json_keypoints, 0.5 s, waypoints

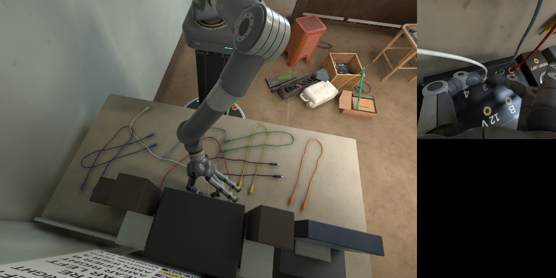R 691 127 47, 66 38 -65, -17 91 37, 24, tips 0 -25 159, 30 123 158, 0 23 160, -30 120 161. Base. Camera 816 158 863, -42 -10 -90, -22 98 0
{"arm": {"points": [612.2, 81.1, 124.5, 694.8, 106.9, 38.5, 687.4, 147.3, 54.8], "thumb": [0.0, -24.6, 158.8], "index": [30.3, 123.1, 158.4], "middle": [0.0, 22.9, 160.4], "ring": [-30.3, 120.2, 161.1]}, "base": [0.0, 0.0, 0.000]}

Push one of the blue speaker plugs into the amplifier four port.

{"arm": {"points": [562.0, 53.7, 175.0, 640.3, 87.9, 88.1, 628.9, 126.1, 103.3], "thumb": [0.0, -23.6, 157.7], "index": [30.3, 124.7, 157.4], "middle": [0.0, 22.2, 160.5], "ring": [-30.3, 124.4, 157.7]}, "base": [-0.2, 0.0, 0.000]}
